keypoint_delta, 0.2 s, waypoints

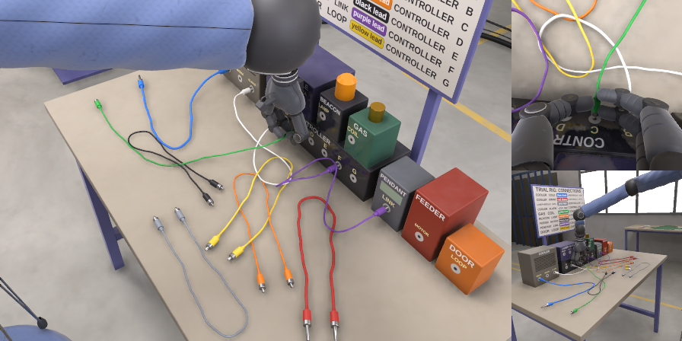R 80 831 964, 7 100 5, -59 0 81, 4, tips 0 -15 159, 15 9 160, -15 13 161. Base. Camera 874, 0 70 71, 100 0 0

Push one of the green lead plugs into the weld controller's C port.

R506499505498501503504501496t500513492i500491494m500489494 B500500500
